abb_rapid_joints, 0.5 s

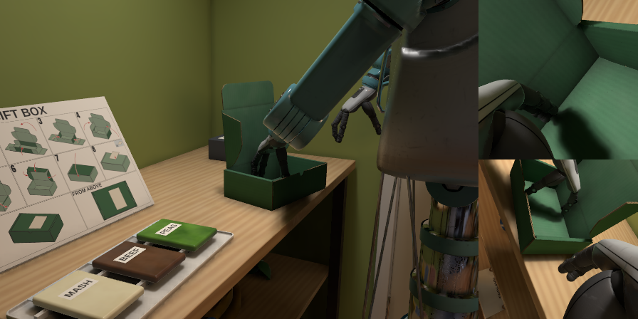R joints 4 62 -22 132 52 -68 8, 324 -264 942, -14 -11 -98, 77 61 -18, 96, tips 15 -12 123, 22 107 124, 4 107 125. L joints 41 9 -67 82 14 -68 49, 459 -17 840, -9 2 -100, -95 29 9, 96, tips 16 12 123, 21 -106 124, 4 -106 126. Torso joints 399. Base. Camera -160 946 1181, 59 -77 -24, -80 -61 0
T_ROB_R: MoveAbsJ [4.1,62.2,-21.7,131.9,52.1,-68.0,8.2], vmax, fine, tool0;
T_ROB_R: g_MoveTo 96.0;
T_ROB_R: Set_thumb [15.2,-12.0,122.9];
T_ROB_R: Set_index [21.6,106.5,123.9];
T_ROB_R: Set_middle [4.1,106.9,124.8];
T_ROB_L: MoveAbsJ [40.6,8.7,-67.1,81.9,13.6,-68.4,49.3], vmax, fine, tool0;
T_ROB_L: g_MoveTo 96.0;
T_ROB_L: Set_thumb [15.5,12.0,123.1];
T_ROB_L: Set_index [21.1,-105.6,123.9];
T_ROB_L: Set_middle [4.2,-106.2,125.6];
Set_torso [398.8];
Set_base [0.0,0.0,0.0];

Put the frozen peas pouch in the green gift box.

T_ROB_R: MoveAbsJ [4.1,62.2,-21.6,132.1,52.0,-68.1,8.4], vmax, fine, tool0;
T_ROB_R: Set_thumb [14.8,-11.4,123.3];
T_ROB_R: Set_index [21.1,106.8,123.9];
T_ROB_R: Set_middle [4.0,106.6,125.6];
T_ROB_L: MoveAbsJ [41.0,14.0,-66.4,101.9,14.7,-82.4,51.8], vmax, fine, tool0;
T_ROB_L: g_MoveTo 95.5;
T_ROB_L: Set_thumb [15.5,12.2,123.3];
T_ROB_L: Set_middle [4.2,-106.3,125.6];
Set_base [0.1,0.1,0.0];
